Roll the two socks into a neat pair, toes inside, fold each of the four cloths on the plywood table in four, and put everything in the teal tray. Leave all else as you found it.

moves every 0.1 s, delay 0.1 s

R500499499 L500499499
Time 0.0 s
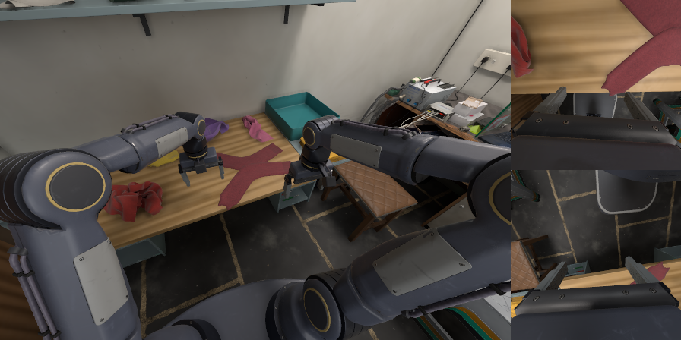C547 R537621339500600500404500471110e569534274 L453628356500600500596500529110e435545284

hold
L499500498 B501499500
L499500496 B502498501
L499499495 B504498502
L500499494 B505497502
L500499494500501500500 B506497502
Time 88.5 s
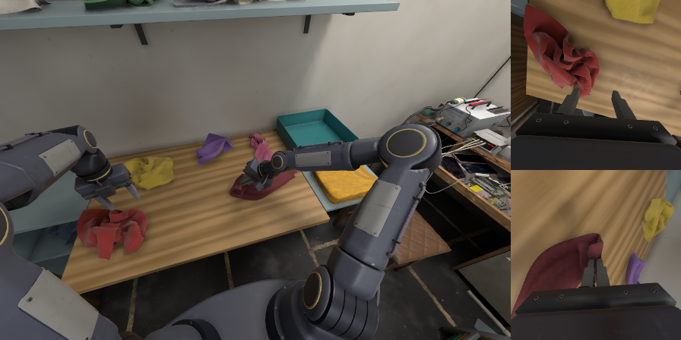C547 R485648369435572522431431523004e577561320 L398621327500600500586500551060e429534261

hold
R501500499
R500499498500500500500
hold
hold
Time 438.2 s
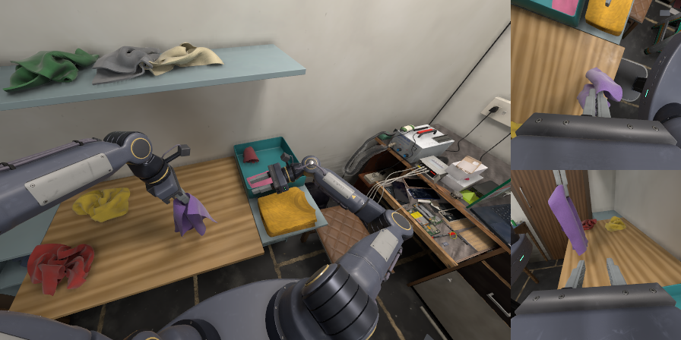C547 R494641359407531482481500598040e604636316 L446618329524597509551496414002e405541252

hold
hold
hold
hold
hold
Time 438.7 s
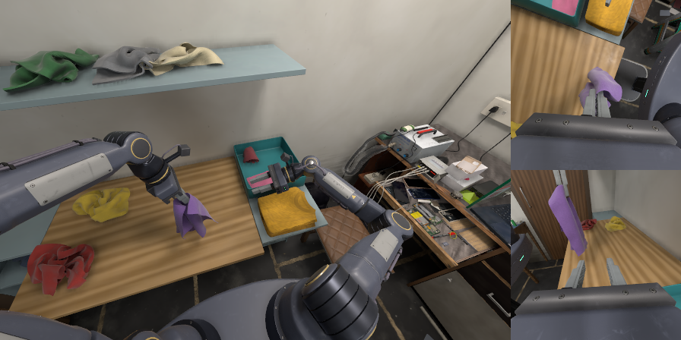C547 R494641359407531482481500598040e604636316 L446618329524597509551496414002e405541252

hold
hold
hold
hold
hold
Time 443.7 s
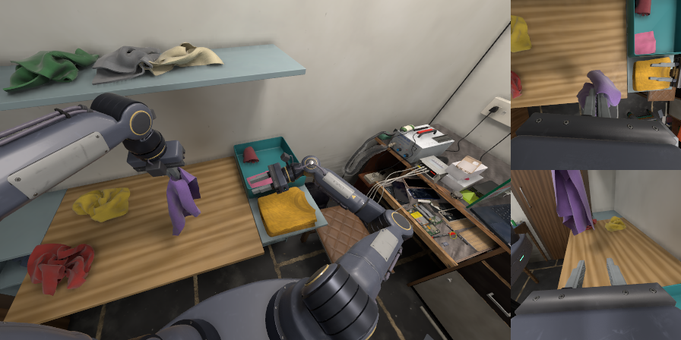C547 R494641359407531482481500598040e604636316 L441598335500597526599496515002e414536247

L500500499
hold
hold
L499500498
hold
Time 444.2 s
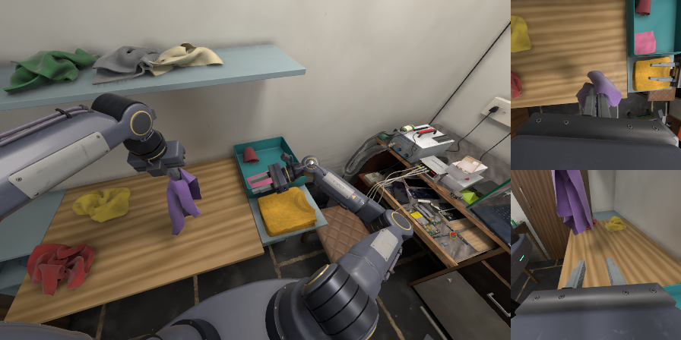C547 R494641359407531482481500598040e604636316 L442598335501597526599496514002e414536247

hold
hold
hold
R498502502500502499500
R495507507499504497500
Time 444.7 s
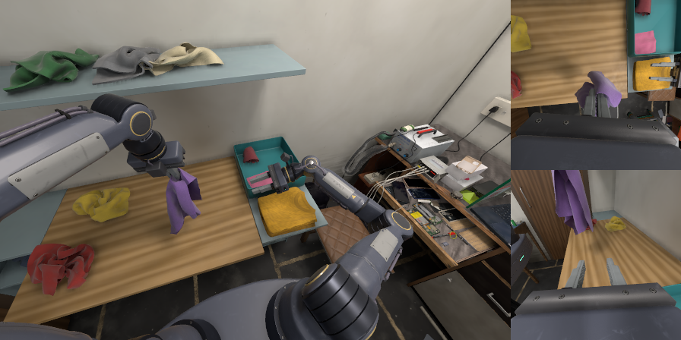C547 R494641359407531482481500598040e604636316 L441599335501597526599496514002e414536247

R491512513498507495500
R488517519498511494500e495498507
R486521525499514493500e493497509
R485524529499517493500e491494512
R485524533500519493500e491491513
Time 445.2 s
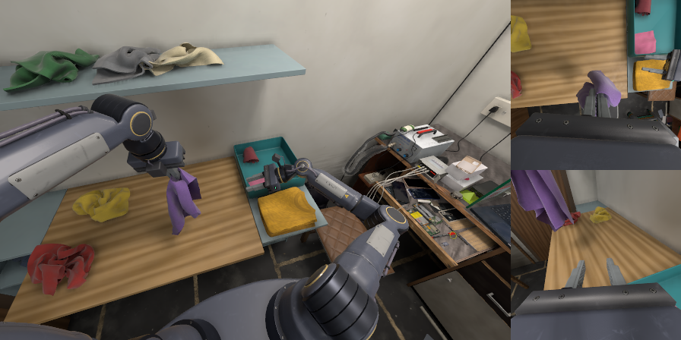C547 R488651371409541501503504600040e601634320 L441599335501597526599496514002e414536247

R484522536502520495500
R483518537504520497500 L500499499
R482512535507519500500e486486517
R481504530509516504500e485488516
R478497523510512508500
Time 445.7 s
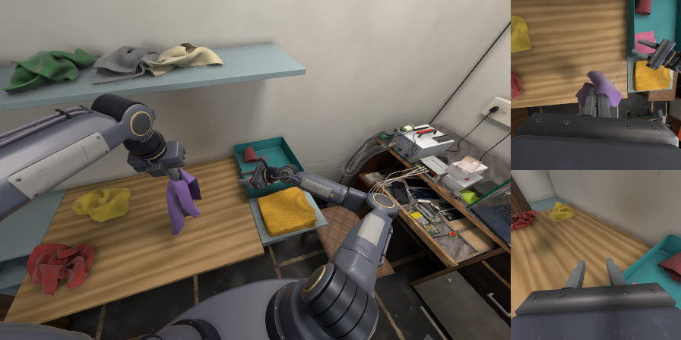C547 R479659388415543531533497594040e596629327 L441599335501597526599496514002e414536247

R475490515511508511500
R472484503511502514500e481484516
R470481490511496516500e483485514
R470481478509490516500e483484513
R471482466506484515500e482486512
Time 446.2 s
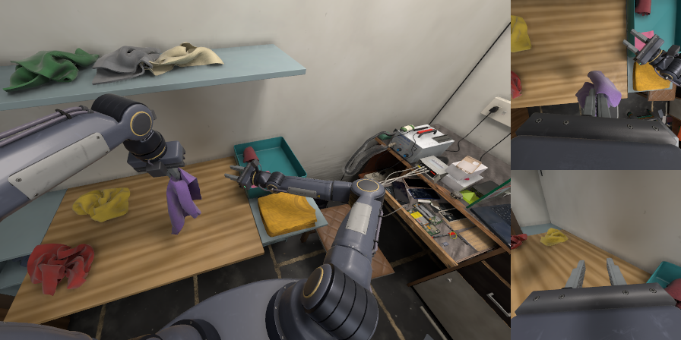C547 R464652389408512538537489592040e585619336 L441598335501597526599496514002e414536247

R474485456503480514500e482487511
R479489449501477512500e483484510
R485494446499475509500e483486510
R492497449497476506500e486488507
R497500453496478503500e487489506
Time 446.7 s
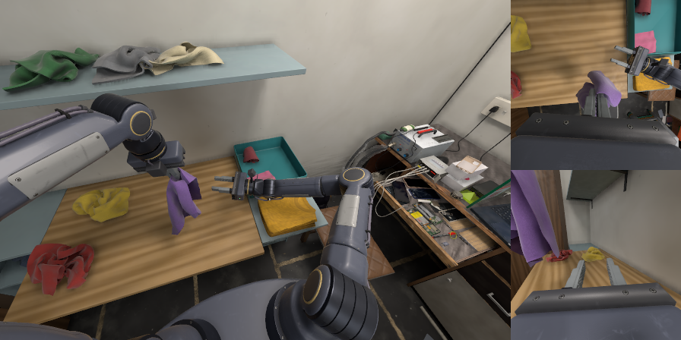C547 R454647364400493499499494600040e577612341 L442598335501597526599496514002e414536247

R501502457496480501500e488489505
R503502466496483500500e490491504
R504502474497487500500
R503502482498491500500
R502501491
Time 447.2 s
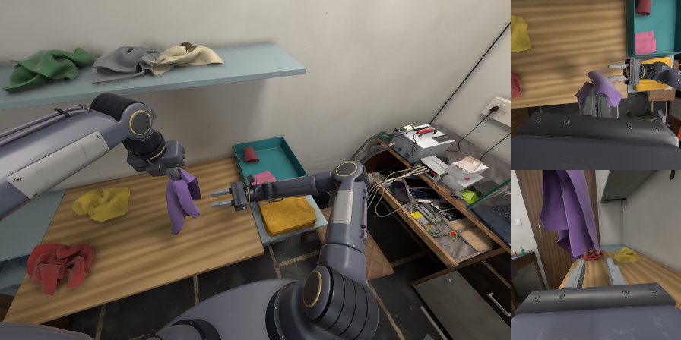C547 R456649348404491473473500596040e573609343 L442598335501597526599496514002e414536247

R501499497500498500500
R500499499
hold
hold
R493492503500498500497
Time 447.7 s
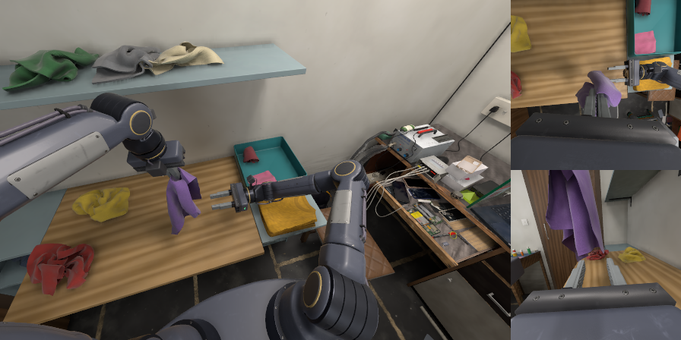C547 R456649347405491470470500595040e572608343 L442598335501597526599496514002e414536247

R486486506500496500500
R483485506500495500500
R484489503500495500500
R484493498500497500495
R484496495500499500493
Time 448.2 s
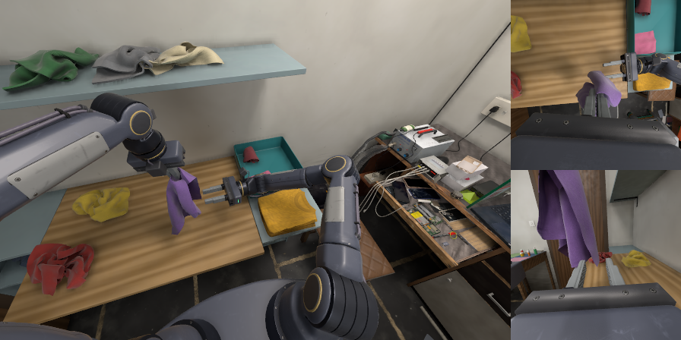C547 R449644349407491463463500593032e564605345 L442598335501597526599496514002e414536247

R486498494
R489498494
R494499496
hold
hold
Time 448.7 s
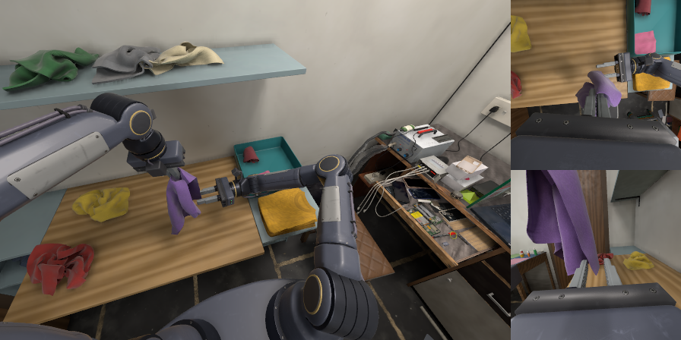C547 R443643347408491463463500593030e560606346 L442598335501597526599496514002e414536247

R501499499500500500470
hold
hold
hold
hold
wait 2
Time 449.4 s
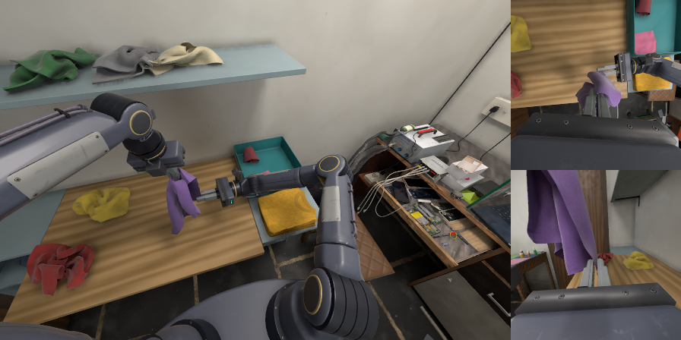C547 R443643347408491463463501593002e560606346 L442598335501597526599496514002e414536247

hold
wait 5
R508485499503501494500 L492502501500498497500
R516471500505501488500 L485506503499496494500
R520465500506501484500 L482507504499496493500
R519467499505501484500 L482507504499496493500
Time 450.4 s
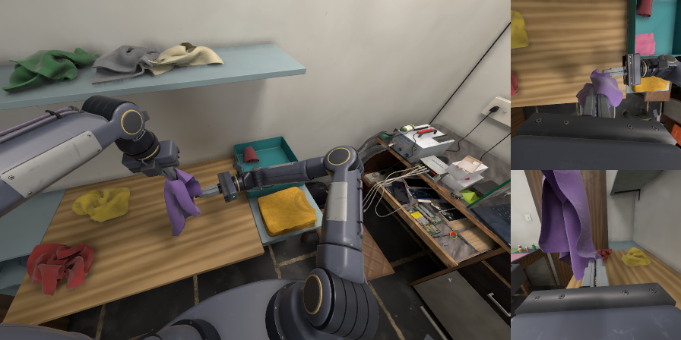C547 R448635347407503464464500593002e563595344 L438600336505597525598490518002e413536246

R517470500505502485500 L484506503498496493500
R516472500505501485500 L485505503498496492500
R515473500506501484500 L486505503499495492500
R513476500506501484500 L487504502499495493500
R511479499505501485500 L489503501499496493500
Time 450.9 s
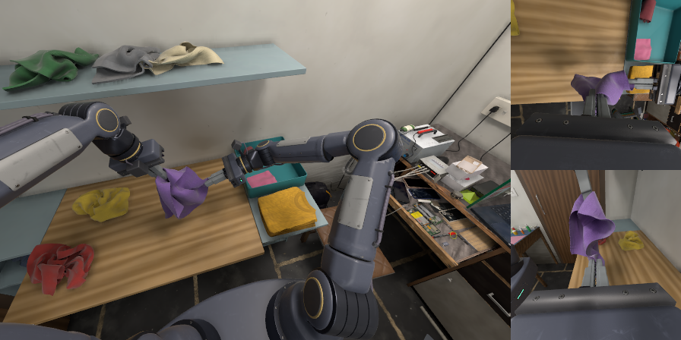C547 R457619348412536469467501594002e563559325 L429603339517596523594477527002e410537248

R511481500505501485500 L490503502499496493500
R510482500505501485500 L490503502499496493500
R508483499505501485500 L491503501498496493500
R506487499506502485500 L493502499498496492500
R505489500506502484500 L494501499499496492500
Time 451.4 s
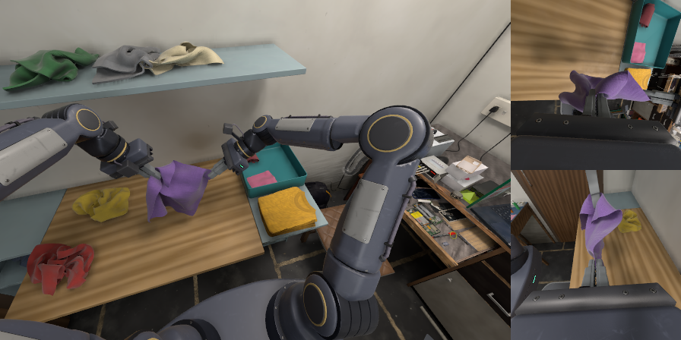C547 R461611348424559474469501595002e559547314 L424605340527594522588466533002e408539249

R504491499505501484500 L495500499499496493500
R502493499505501486500 L496500499498496494533
R501495499504501490500 L497500499499498496500
R501496499502501495500 L498500499500499498500
hold
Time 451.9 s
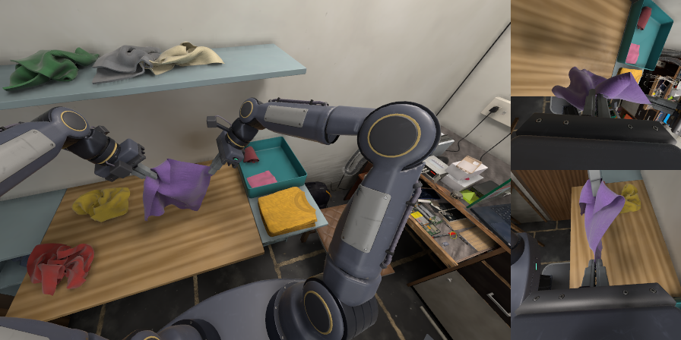C547 R462608348439577482471499596002e554541307 L422606340536591522582458539003e406540249

hold
hold
hold
hold
hold
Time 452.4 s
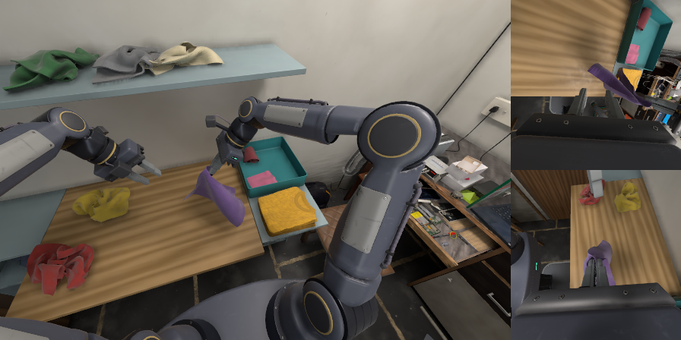C547 R463607348439577482471500596002e553541307 L421606340536591522582458539035e406540249

hold
hold
L501499499
L502499499
hold
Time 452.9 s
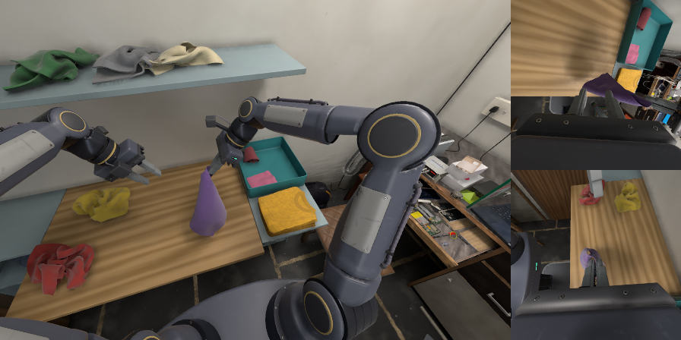C547 R463607348439577482471500596002e553541307 L422606340536591522582458539035e406540249

L501499499
hold
hold
hold
R501494499501500495500 L493500496497496495500
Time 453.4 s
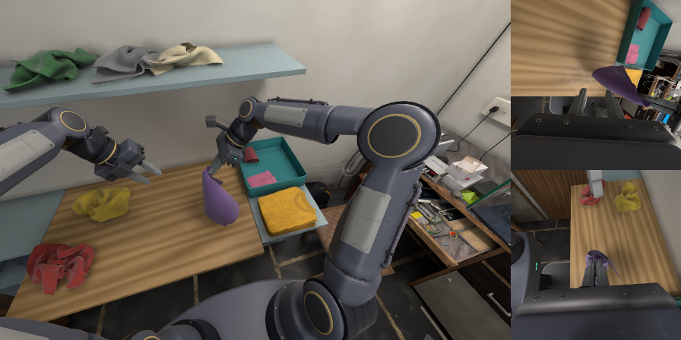C547 R463607348439577482471500596002e553541307 L422605340536591522582458539035e406540249

R500489498502500490500 L486501492495491491503
R498486497502500489500 L482502491494489489500
R499486497502500489500 L483502491494488488500
R500488497502500489500 L485504492494489489500
R499489497502499488500 L487504492494489489500
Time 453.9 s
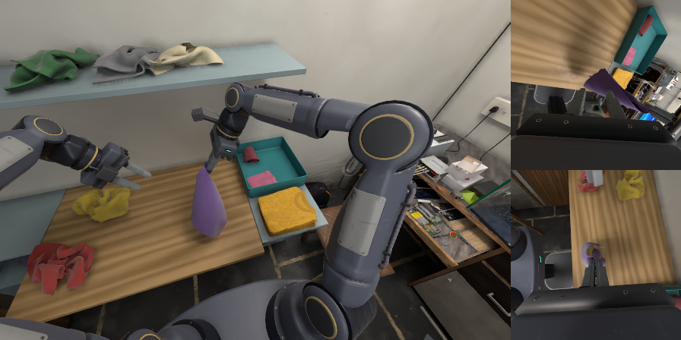C547 R462601347455588485471502596002e547539305 L414607336549584521564449558038e403541249

R499489498502499488500 L488505493494489489500
R500490498502500489500 L490505494494489489500
R500492497502500489500 L494506495494489489500
R500494497502500489500 L497506496494489489503
R500495498501500491500 L499507497492491489500
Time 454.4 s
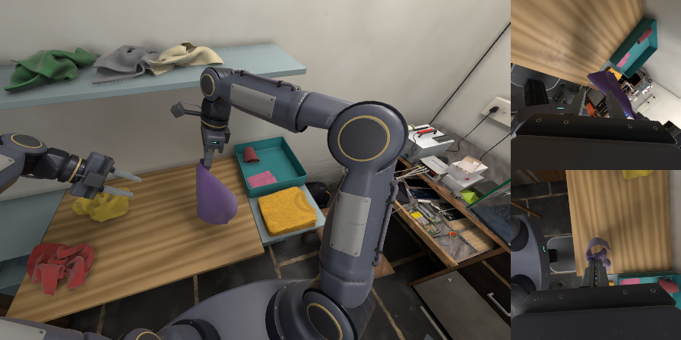C547 R462597347475596488471504596002e538540305 L409610333561575524539445574038e400543249

R500495498501500494500 L500508497491493488500
R500496498501499495500 L502508498491494488500e486510508
R500496498501499495500 L502509497491493488500
R500497498501500495500 L501511497491493489500
R501497498501500495500 L502513497491494489500
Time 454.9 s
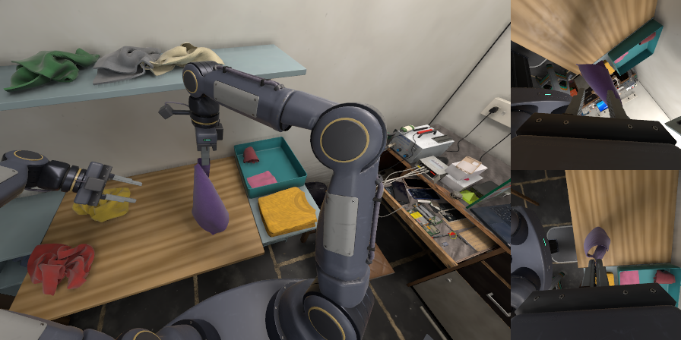C547 R461596346484598489471506595002e534540306 L409615332573565521519451585041e395548252

R501497498501500495500 L502513498491494489500
R500497498501500495500 L502514498491493488500
R500497498501499495500 L502515498491493488500
R500497498501499495500 L503516498491494489500
R501498498501500495500 L503517498491494489500
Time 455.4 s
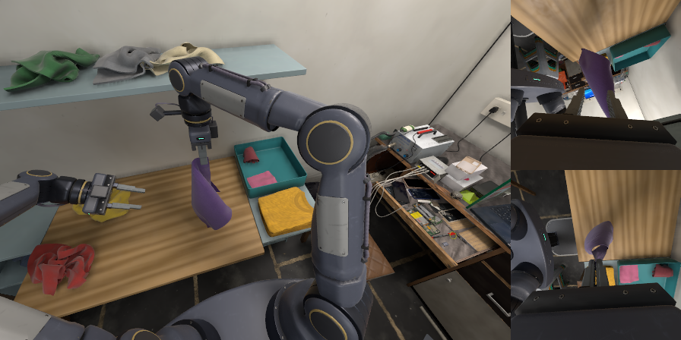C547 R461594345495599491470507595002e528541306 L409624331584550521497466594041e388555257

R501498498501500495500 L503518498491493488500
R501498498501500495500 L503519499491493489500
R500498498501500495500 L504520499491494489500
R501498498501499495500 L504521499491494488500
R501499499501499495500 L504522499491493488500
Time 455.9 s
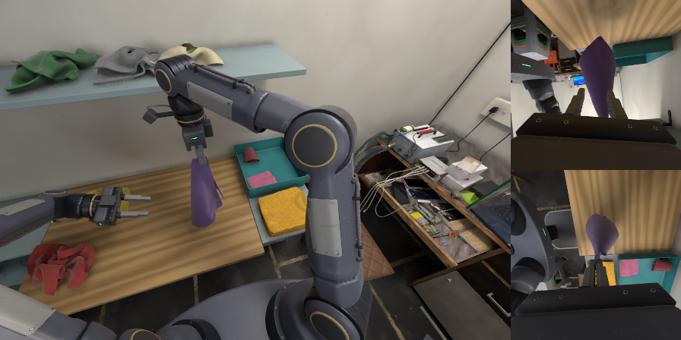C547 R460594345503600493471508595002e524542306 L410634331590536523482483597041e383562260

R501499499501500495500 L505523499490493489500
R501499499501500495500 L505521500491494490500
L503513500495496494500
hold
R502499498 L502499499500500500500
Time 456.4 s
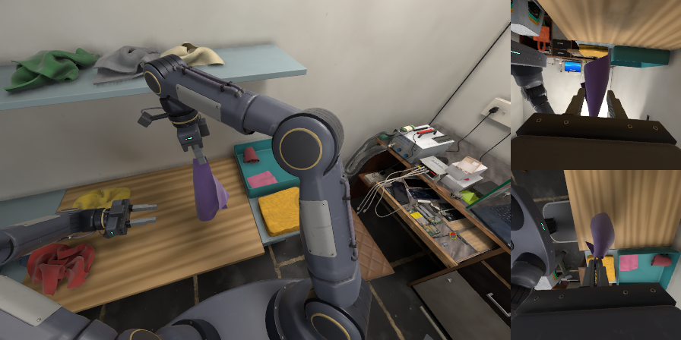C547 R460593345511599495471508595002e520543306 L412644331593524528471500596041e377573264

hold
hold
hold
hold
hold
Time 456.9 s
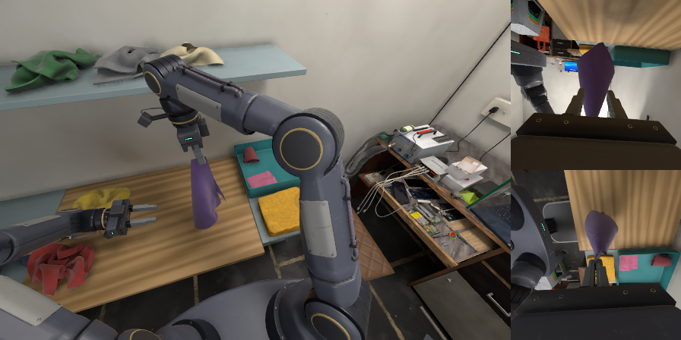C547 R460593345511599495471508595002e520543306 L412644331593524528471500596041e377573264

hold
hold
hold
hold
hold
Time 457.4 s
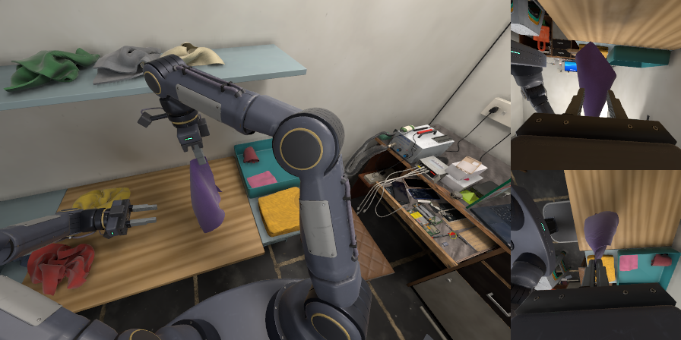C547 R460593345511599495471508595002e520543306 L412644331593524528471500596041e377573264

hold
hold
hold
hold
hold
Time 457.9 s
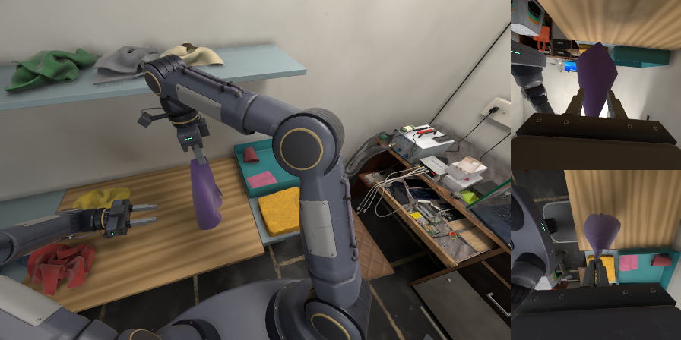C547 R460593345511599495471508595002e520543306 L412644331593524528471500596041e377573264

hold
hold
hold
hold
hold
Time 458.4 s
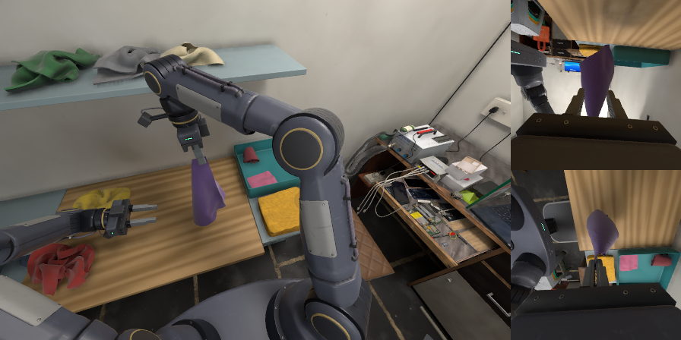C547 R460593345511599495471508595002e520543306 L412644331593524528471500596041e377573264

hold
hold
hold
hold
hold
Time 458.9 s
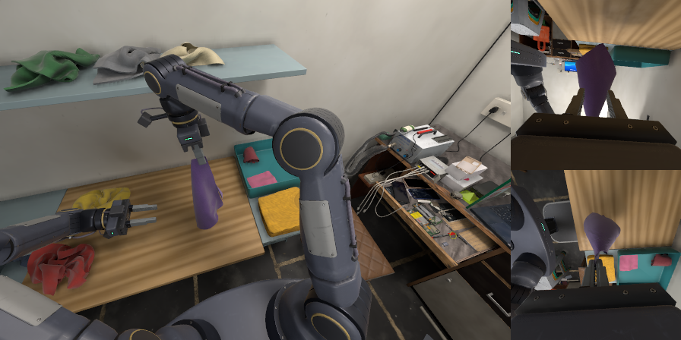C547 R460593345511599495471508595002e520543306 L412644331593524528471500596041e377573264

hold
hold
hold
hold
hold
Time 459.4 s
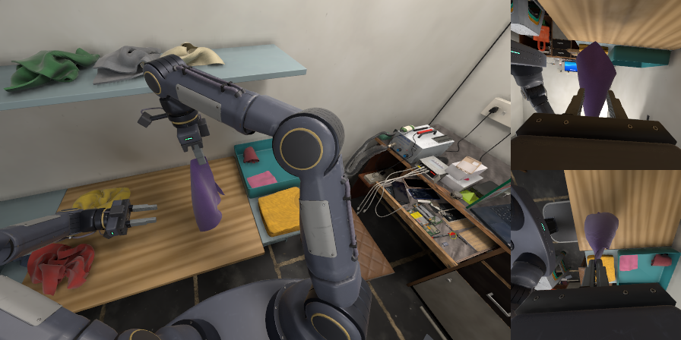C547 R460593345511599495471508595002e520543306 L412644331593524528471500596041e377573264

hold
hold
hold
hold
hold
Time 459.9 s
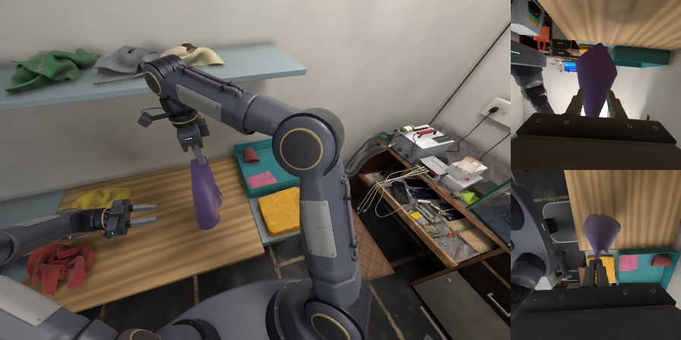C547 R460593345511599495471508595002e520543306 L412644331593524528471500596041e377573264

hold
hold
hold
hold
hold
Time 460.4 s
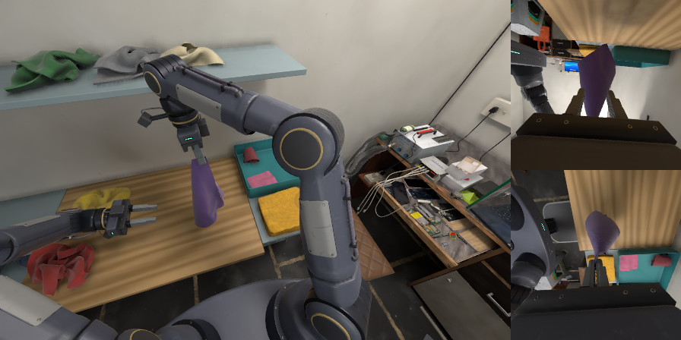C547 R460593345511599495471508595002e520543306 L412644331593524528471500596041e377573264

hold
hold
hold
hold
hold
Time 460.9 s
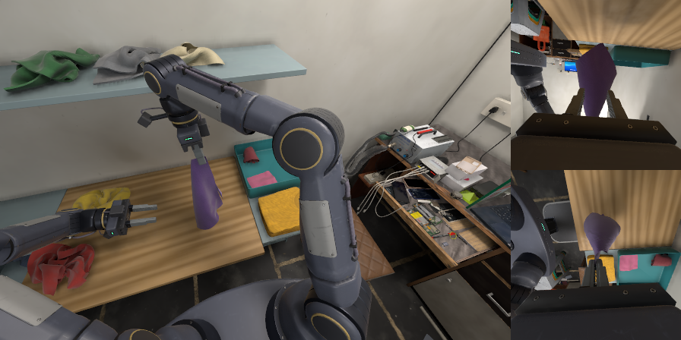C547 R460593345511599495471508595002e520543306 L412644331593524528471500596041e377573264

hold
hold
hold
hold
hold
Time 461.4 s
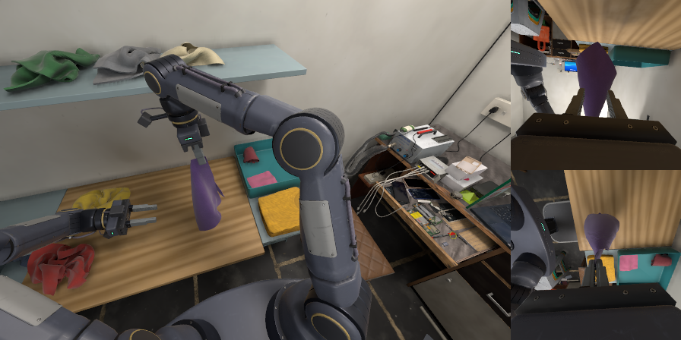C547 R460593345511599495471508595002e520543306 L412644331593524528471500596041e377573264

hold
hold
hold
hold
hold
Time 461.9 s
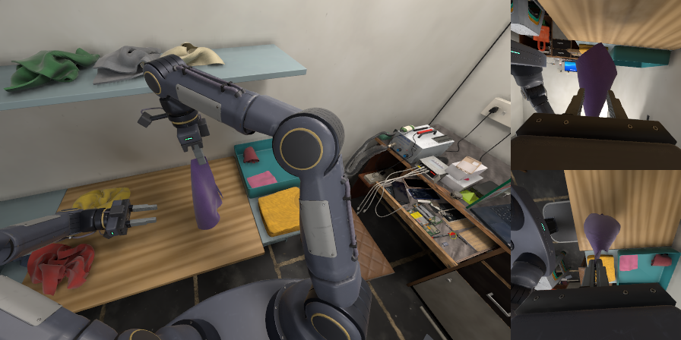C547 R460593345511599495471508595002e520543306 L412644331593524528471500596041e377573264

hold
hold
hold
hold
hold
